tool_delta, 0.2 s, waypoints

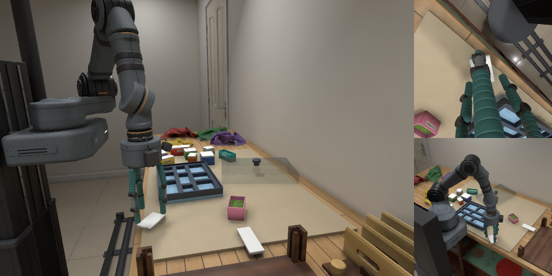R -173 342 620, 0 100 -1, -99 0 -10, 67. Base. Camera 396, -1 23 97, 100 3 0

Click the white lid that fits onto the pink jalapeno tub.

R496495514500500499500 B500501500
